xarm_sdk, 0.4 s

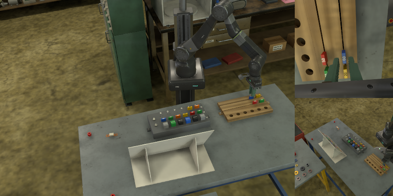R 397 392 68, 0 0 -100, -97 -24 0, 20. Base. Camera 1976 -102 1406, -76 -8 -64, -2 100 -9
arm.set_servo_cartesian([397.0, 392.3, 68.1, 179.9, 0.0, -76.1])
arm.set_gripper_position(153)
base.move(0.0, 0.0, 0.0)

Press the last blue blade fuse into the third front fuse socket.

arm.set_servo_cartesian([396.7, 391.5, 49.7, 179.9, 0.1, -76.1])
base.move(-0.2, -0.1, 0.0)
